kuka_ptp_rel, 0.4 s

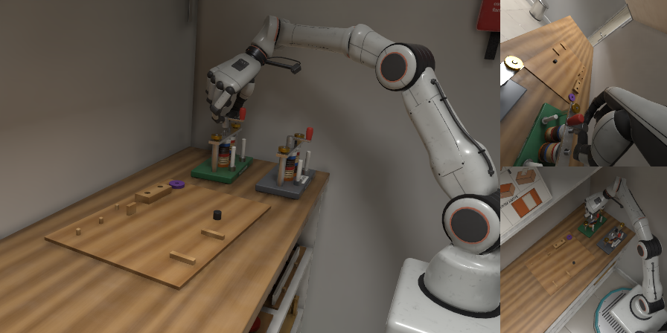R joints 22 34 56 9 101 -143, 734 -116 1012, 31 -5 -95, 15 99 0, 4, tips 24 49 153, 27 84 156, 9 64 89, -14 60 80, -31 59 72. Torso joints 363. Base. Camera 168 930 1276, 39 -87 -31, -90 -43 9

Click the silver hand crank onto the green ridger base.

PTP_REL {A1 0.35, A2 -0.04, A3 0.74, A4 1.38, A5 -1.32, A6 2.72}
GRIP(0.0)
